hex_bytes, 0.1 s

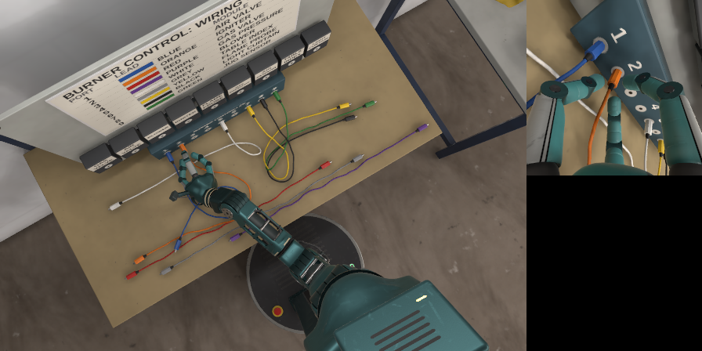R -230 1227 210, -46 34 82, 68 -47 57, 26, tips 0 -23 153, 18 11 152, -18 10 153. Base. Camera 1281, 0 99 13, 100 0 0

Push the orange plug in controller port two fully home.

7E88346FF7C478F84CD42800800800800800800800800800800800800
